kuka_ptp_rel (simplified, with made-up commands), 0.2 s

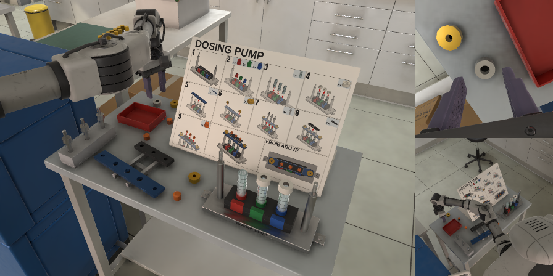R joints 27 88 -94 60 90 -86 -44, 896 27 52, -1 -1 -100, -97 23 1, 44. Torso joints 689. Base. Camera 167 -597 579, 68 41 -61, 50 -86 -1

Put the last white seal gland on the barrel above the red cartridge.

PTP_REL {A1 -0.14, A2 -1.16, A3 -0.29, A4 -0.22, A5 -0.84, A6 0.83, A7 0.01}
